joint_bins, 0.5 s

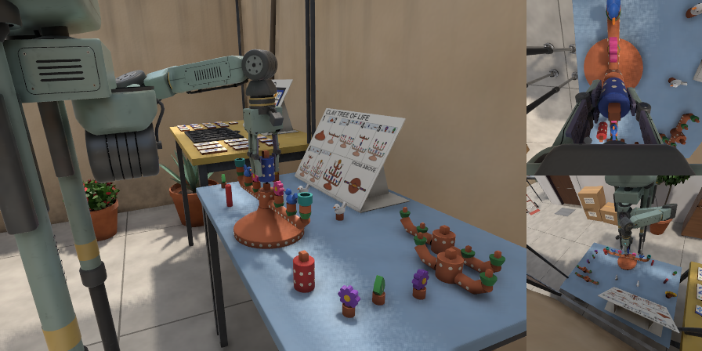R joints -91 102 72 130 69 95 43, 543 135 183, 1 0 -100, 100 9 1, 40. Torso joints 616. Base. Camera 266 -641 408, 31 90 -29, 94 -34 -5

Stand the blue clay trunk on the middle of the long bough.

128 124 137 133 137 123 126 65 128 128 128 128
